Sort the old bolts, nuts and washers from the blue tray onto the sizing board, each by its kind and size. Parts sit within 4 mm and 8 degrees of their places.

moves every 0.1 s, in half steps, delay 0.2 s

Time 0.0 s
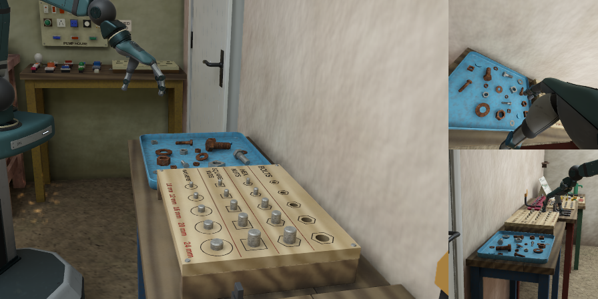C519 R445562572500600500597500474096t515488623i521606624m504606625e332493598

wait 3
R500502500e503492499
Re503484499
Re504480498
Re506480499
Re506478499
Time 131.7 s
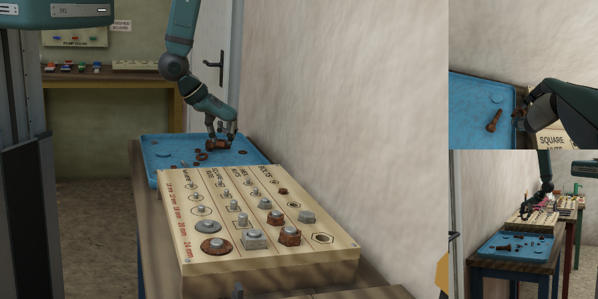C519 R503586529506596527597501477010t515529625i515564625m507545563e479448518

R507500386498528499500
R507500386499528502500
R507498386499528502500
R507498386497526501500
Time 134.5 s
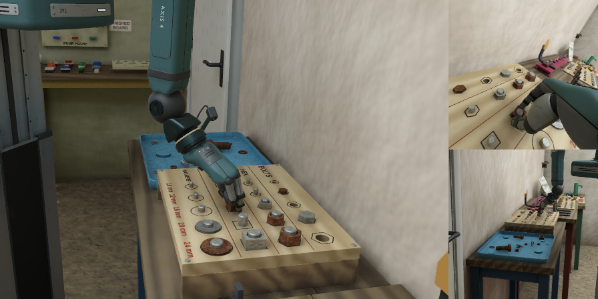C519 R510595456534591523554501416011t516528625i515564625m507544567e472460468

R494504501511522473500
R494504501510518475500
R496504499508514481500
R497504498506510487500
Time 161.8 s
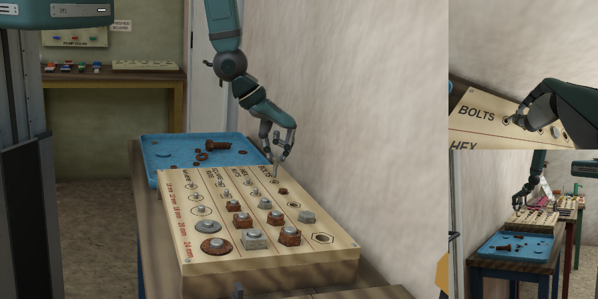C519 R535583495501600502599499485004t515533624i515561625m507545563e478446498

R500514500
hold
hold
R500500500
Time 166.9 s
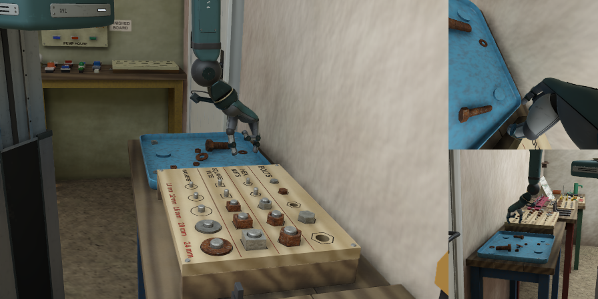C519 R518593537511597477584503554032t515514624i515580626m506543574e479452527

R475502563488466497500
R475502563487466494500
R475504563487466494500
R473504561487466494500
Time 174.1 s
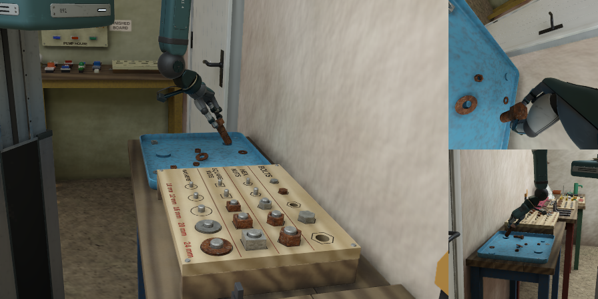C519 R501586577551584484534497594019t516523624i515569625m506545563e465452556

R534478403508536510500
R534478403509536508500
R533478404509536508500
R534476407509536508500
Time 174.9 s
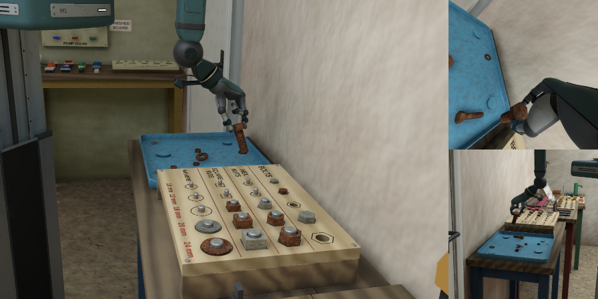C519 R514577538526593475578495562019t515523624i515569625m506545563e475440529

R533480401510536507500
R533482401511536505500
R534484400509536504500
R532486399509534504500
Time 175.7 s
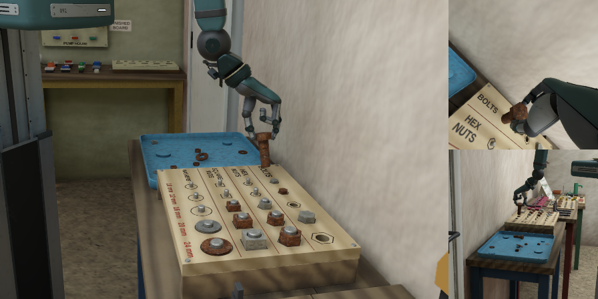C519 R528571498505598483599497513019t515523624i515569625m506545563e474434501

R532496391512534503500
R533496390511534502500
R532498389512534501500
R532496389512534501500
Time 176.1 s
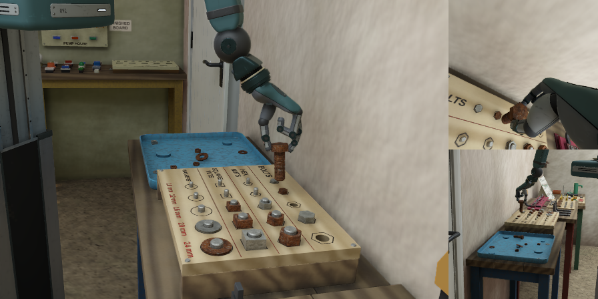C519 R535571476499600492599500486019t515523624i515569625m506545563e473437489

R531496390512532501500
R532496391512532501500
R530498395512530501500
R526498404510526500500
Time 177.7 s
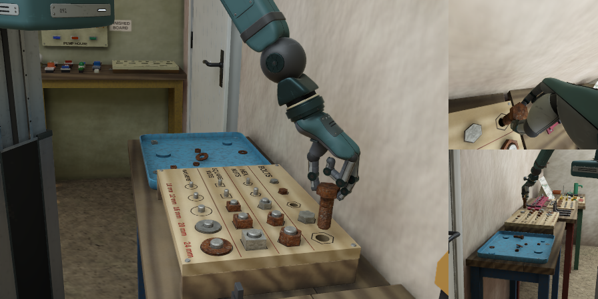C519 R550574430498599512580509441019t514523624i515569625m506545563e471457468

R502518501t502517496
R500516500
R500512500
R500506500
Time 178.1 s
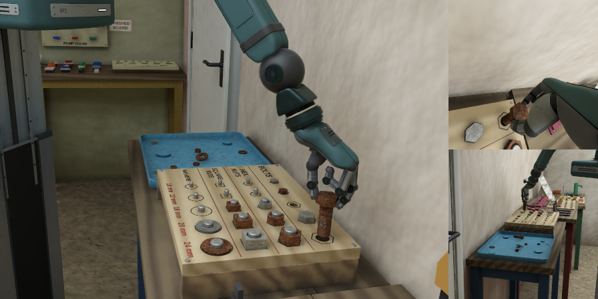C519 R550579430498599512581508442019t514523624i515569625m506545563e472461468

hold
hold
hold
hold
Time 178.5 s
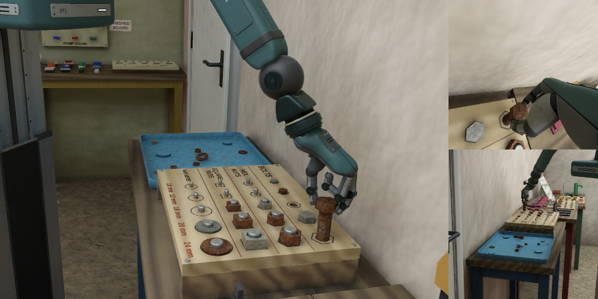C519 R550581430498599512581508442019t514523624i515569625m506545563e472463467

R500512500
R500528500
R498538499500498500500
R500538500497496501500
R499532502494492501500
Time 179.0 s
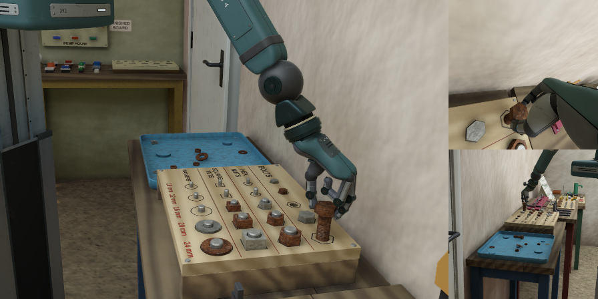C519 R550584430498599512581508442019t514523624i515569625m506545563e472466467

R499524502491488499500
R501518503488484499500
R501516503487482501500
R501512503486482500500
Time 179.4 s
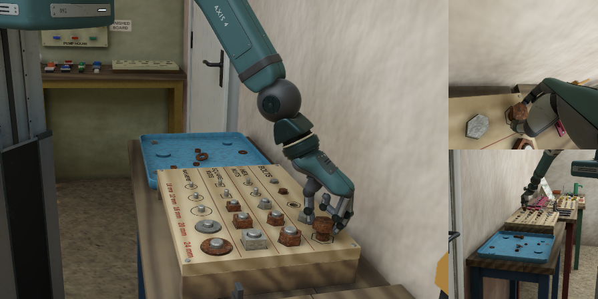C519 R550591430497600508584506446019t515523624i515569625m506545563e472473467

R501506503487482498500
R499504502488486499500
R500502500493490500500
R500500500
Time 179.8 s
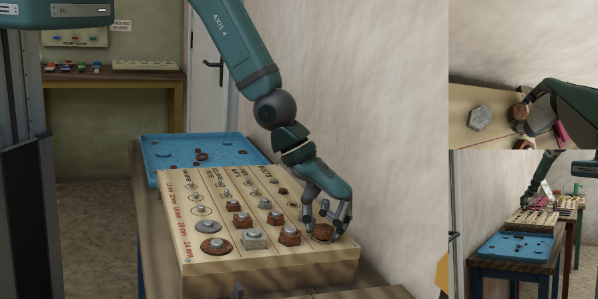C519 R550594430497600497590502457019t515523624i515569625m506545563e473475468

R500498500498498499500
hold
hold
Rt502513497i502487496
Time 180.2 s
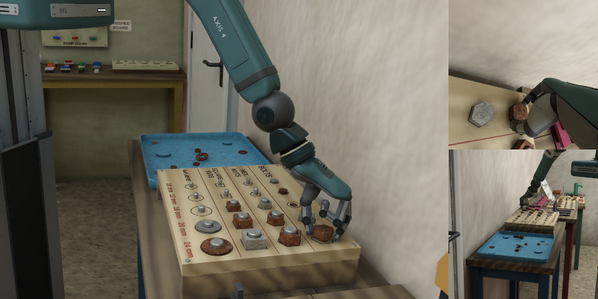C519 R550595430497600494592500461019t515523624i515569625m506545563e473476468

Rt500504499i500495499
Rt500499500i500501500
R498500499t500497500i500503500
Rt499495500i500505500
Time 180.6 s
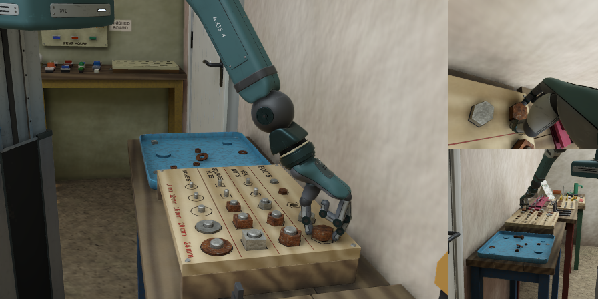C519 R550595430497600493592500462020t516522624i515569625m506545563e473476468

Rt500494500i500507500m500499505
R500500500t500497500i500505500m500499506
Rm500500506
Rm500500506
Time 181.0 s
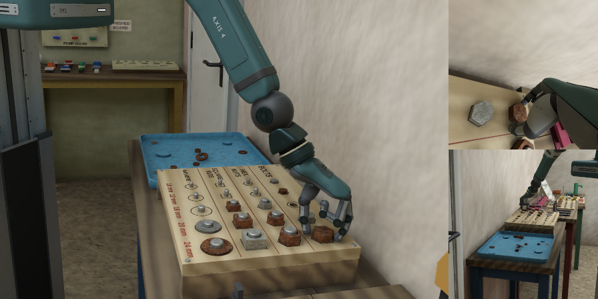C519 R550595430498600493592500461028t515517624i515576625m506544565e473476468

Rm500499505
Rm500499504
hold
hold
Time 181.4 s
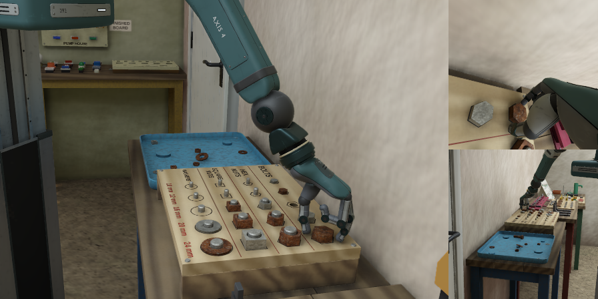C519 R550595430498600493592500461028t515517624i515577625m506544573e473476468

R498482503
R497466508500498500500
R492468526499494502500
R482482548498488506500
R473490571497482508500
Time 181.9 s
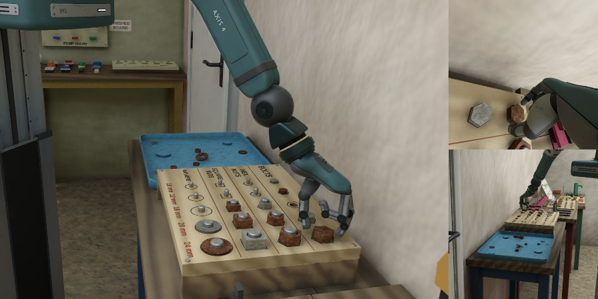C519 R550592431498600493592500462028t515517624i515577625m506543574e473471469

R468492590496478509500
R465492602496474509500
R463494608495472511500
R463494608495470511500
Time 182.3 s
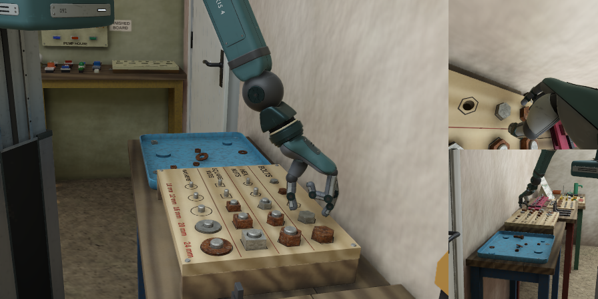C519 R544589445494599490596503473028t515517624i515577625m506543574e475461474

R463496608496470509500
R463496608496470509500
R463498608494468508500
R465498609494466508500
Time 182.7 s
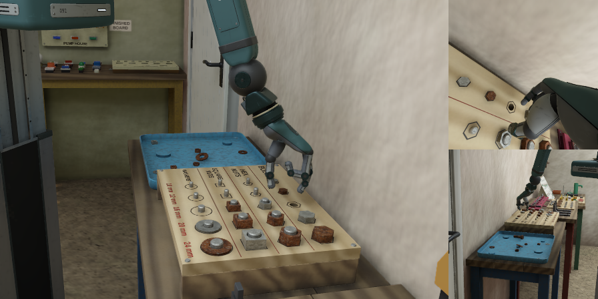C519 R536587467490598484599509494028t515517624i515577625m506543574e477452484

R465500609494466508500
R465502609494464508500
R464504611494464508500
R465508609494464508500
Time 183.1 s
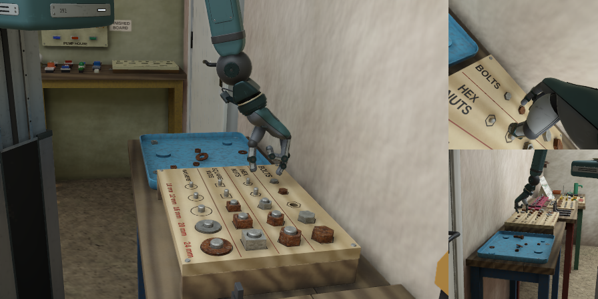C519 R528587489489597477597515518028t515517624i515577625m506543574e479447496

R467512606494464508500
R468518604494464508500
R467522603494464506500
R468526601494462506500
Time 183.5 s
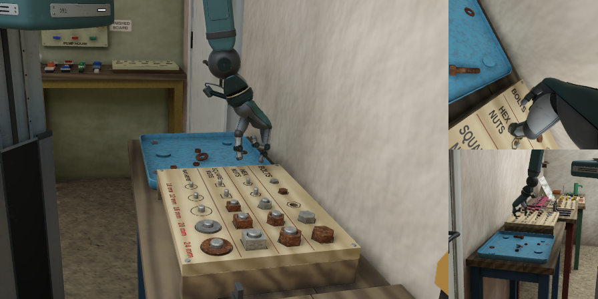C519 R520588511491595469588522543028t515517624i515577625m506543574e479446511

R469530600494464506500
R473532590495468504500
R476536575496472502500
R484540549498482503500
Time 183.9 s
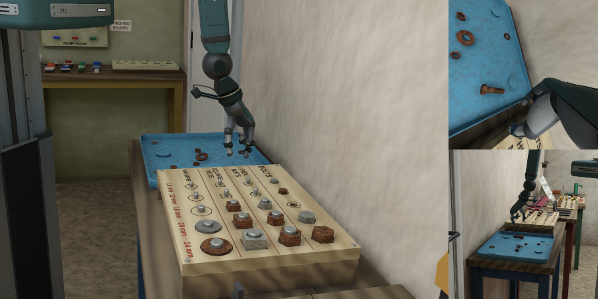C519 R513594531496593463572528564028t515517624i515577625m506543574e478450526

R493540524499492502500
R496526509
R498510503
hold
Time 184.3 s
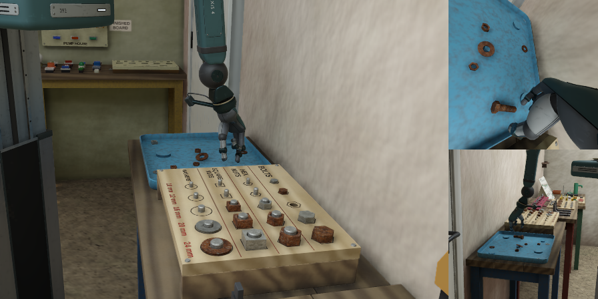C519 R510602542500592460562531572028t515517624i515577625m506543574e478458534

hold
R500512500t500504500i500496500
R500524500
R500528500
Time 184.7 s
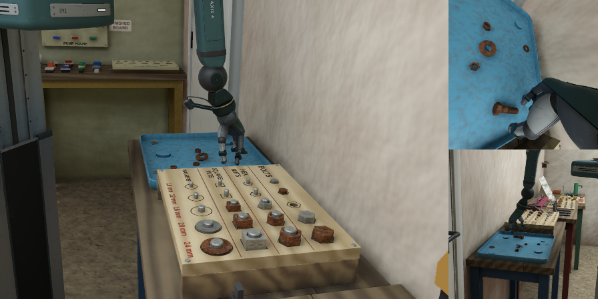C519 R510603542500592460561531572028t515517624i515577625m506543574e478459534

R500524500t500505500i500496500
R499520497t500499500i500501500
R500516493500502500500t500505499i500494499m500500499
R501510484500504500500t500499500i500501500m500500501
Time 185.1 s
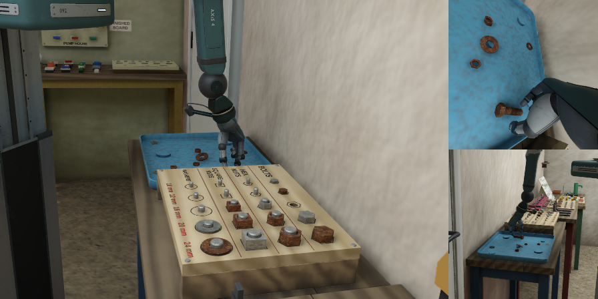C519 R510608542500592460562531572022t515521624i515573625m506543574e478464534

R501502477500506500500
R500496476500506500500m500500501
R497490479500504500500
R496476488
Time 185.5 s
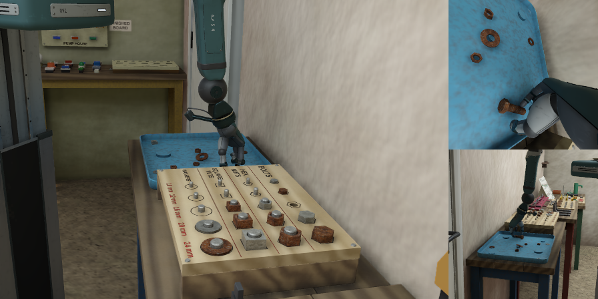C519 R510611539499592460563531571020t515522624i515572625m506543574e479466532

R497466498499498497500
R494470506500494493500
R489482509500490490500
R482492512498486484500
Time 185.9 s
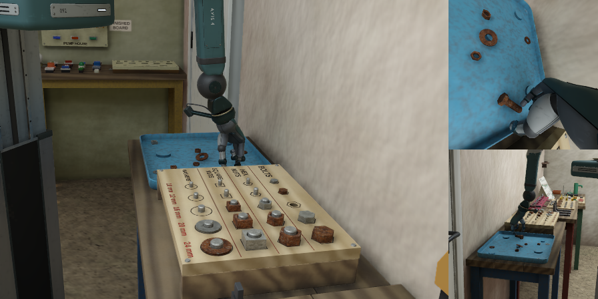C519 R510606537499592460565531570022t515521624i515573625m506543575e479461531

R477500513499482480500
R473504515498478477500
R472508517498476474500
R474506516497478476500
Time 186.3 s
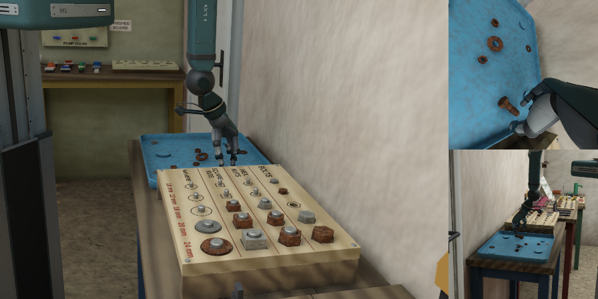C519 R507604539513591461560524576022t515521624i515573625m506543575e478460534

R479506513499482480500
R484504509498488484500
R488504507500492490500
hold
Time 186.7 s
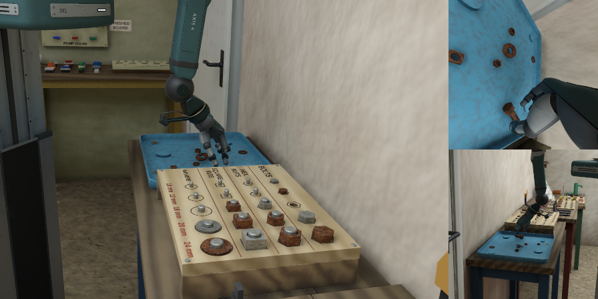C519 R502605543534586463551516584022t515521624i515573625m506543575e477465538

hold
hold
R503508499
R504520501
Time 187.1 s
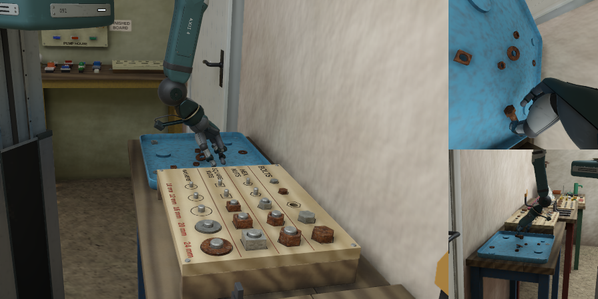C519 R501605543539585464549514586022t515521624i515573625m506543575e477467539

R504526501
R503526499
R500522500
R500516500
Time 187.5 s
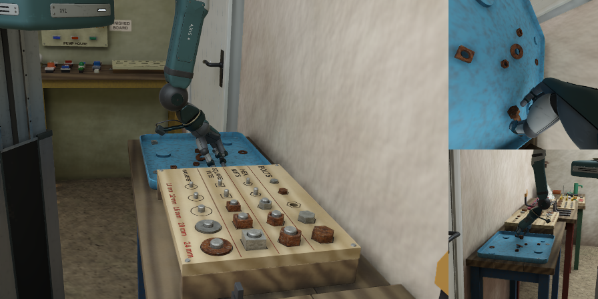C519 R502609544539585464549514586022t515521624i515573625m506543575e477470539

R500508500
hold
hold
hold
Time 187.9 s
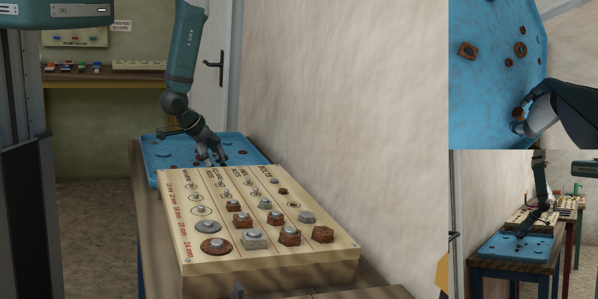C519 R502612544540585464549514586022t515521624i515573625m506543575e477474539

Rt500505500i500496500
hold
Rt500505500i500496500
Rt500504500i500495500
Rt500504500
Rt500504500i500495500
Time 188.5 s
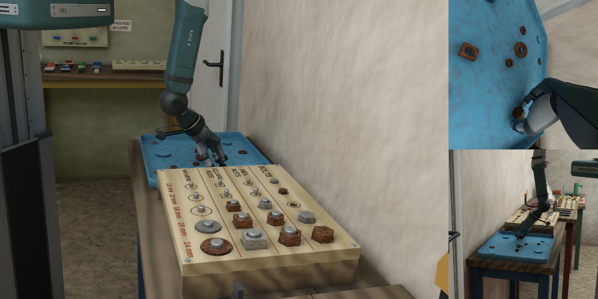C519 R502612544539585464549514586016t515525624i515570625m506543575e477474539

Rt500501500i500499500
Rt500503499i501495499m500500499
Rt501508498i502490498m500500497
Rt501510497i502489497
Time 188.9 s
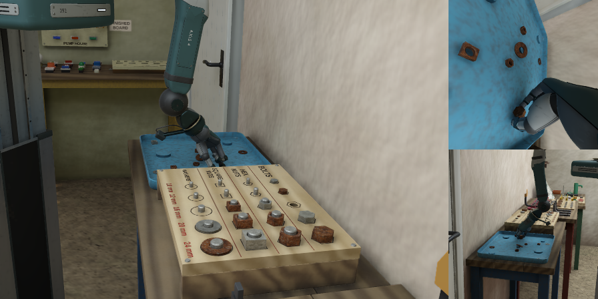C519 R502612544539585464549514586012t515528625i515567626m506543575e477474539

R500496500t501506499i501494499m500500497
R500486500t500504499i500497499m500500497
R500482500m500500497
Rm500500497
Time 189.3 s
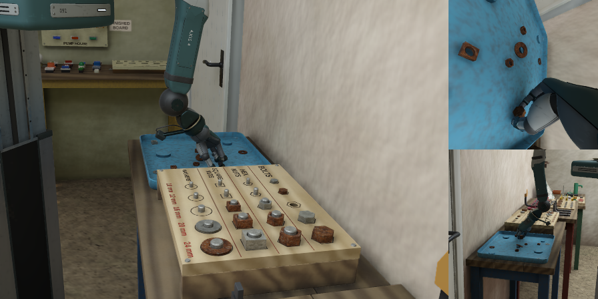C519 R502612543539585464549514586010t516529624i516565625m506543571e477474539

Rt500506499i500494499m500500497
Rt500507498i501493498m500500497
Rt500508498i501491498m500500497
R500492500t500508498m500500497
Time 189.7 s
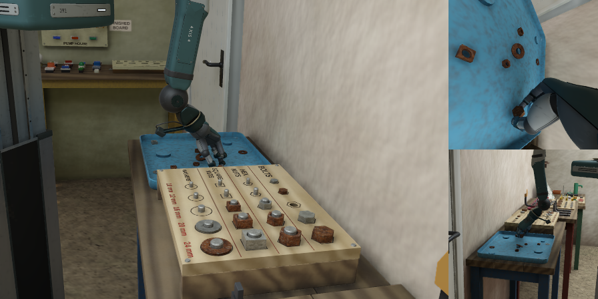C519 R502610544539585464549514586010t516530624i515566625m507543568e477471539

R500478500501500498500m500501498
R500466500504502498500t500507498i501493498m500501498
R501460498509508494500m500501499
R499460497511510491500t500506499i501494499
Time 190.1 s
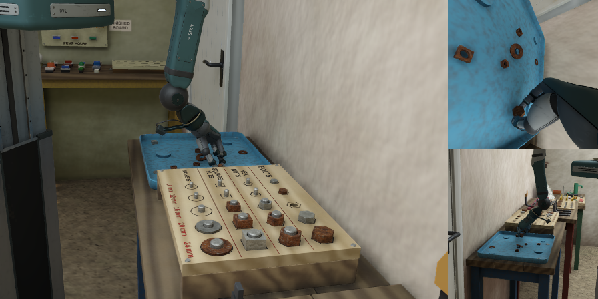C519 R502608544540585464549514586009t516530624i515565625m507544564e477470539

R499462497513510492500
R499466497512510493500t500505499i501495499
R501466498508506496500m500500501
R499474497504502498500
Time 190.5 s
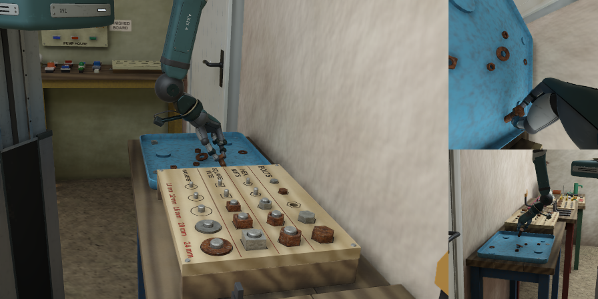C519 R502600544542585468555505584010t516530624i515565625m507545563e477464538

R499486497501502498500
Rm500500501
R500500500
hold
